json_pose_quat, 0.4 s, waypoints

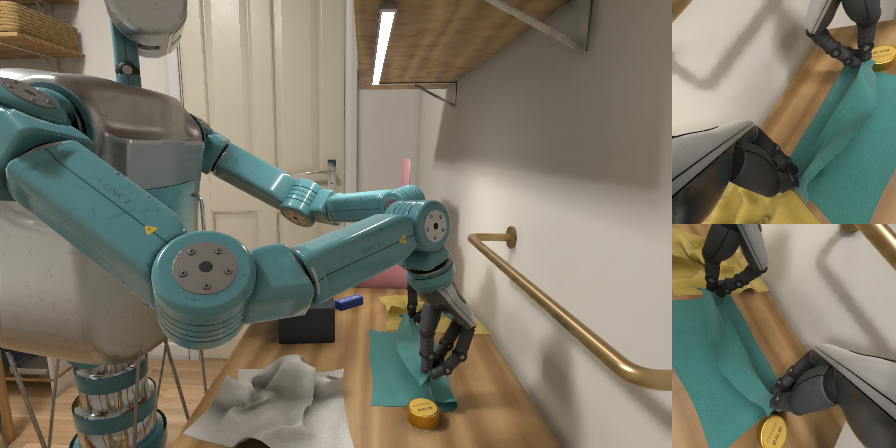R 587 -128 59, -28 -9 -95, 91 30 -30, 0, tips 15 40 125, 22 53 126, 4 49 126. L 595 73 51, -29 10 -95, -91 29 30, 0, tips 14 -36 125, 22 -48 125, 4 -47 125. Base. Camera 480 -686 378, -6 98 -19, 100 6 0
{"right": {"position": [0.587, -0.128, 0.059], "rotation": [0.088, -0.578, -0.802, 0.122], "gripper": 0.000, "thumb": [0.015, 0.040, 0.125], "index": [0.022, 0.053, 0.126], "middle": [0.004, 0.049, 0.126]}, "left": {"position": [0.595, 0.073, 0.051], "rotation": [0.087, 0.582, -0.799, -0.126], "gripper": 0.000, "thumb": [0.014, -0.036, 0.125], "index": [0.022, -0.048, 0.125], "middle": [0.004, -0.047, 0.125]}, "base": [0.000, 0.000, 0.000]}

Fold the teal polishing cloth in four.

{"right": {"position": [0.563, -0.127, 0.036], "rotation": [0.107, -0.575, -0.797, 0.148], "thumb": [0.016, 0.053, 0.121], "index": [0.021, 0.045, 0.123], "middle": [0.004, 0.045, 0.124]}, "left": {"position": [0.576, 0.073, 0.034], "rotation": [0.107, 0.578, -0.795, -0.148], "thumb": [0.016, -0.050, 0.121], "index": [0.020, -0.040, 0.122], "middle": [0.004, -0.044, 0.123]}}
